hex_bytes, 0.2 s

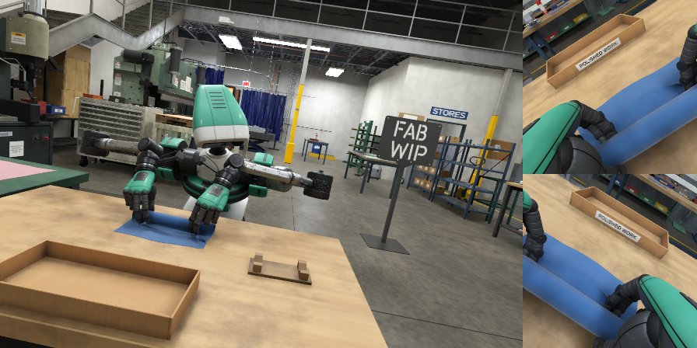R -290 334 834, 20 98 -3, -3 -2 -100, 28, tips 15 24 125, 24 69 126, 6 66 126, -10 40 61, -21 40 55. L -135 334 813, -19 98 2, 19 1 98, 28, tips 15 -23 126, 24 -67 126, 6 -65 127, -10 -40 61, -21 -40 55. Base. Camera 1202, 3 18 98, 99 -16 0

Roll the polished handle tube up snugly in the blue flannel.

80F7457EB800800800DE78008008008008008008008008008018067EC7FC8027EE8188BB7ED800800800DD38008008008008008008008008008027FB7DE7F88017EB800800800
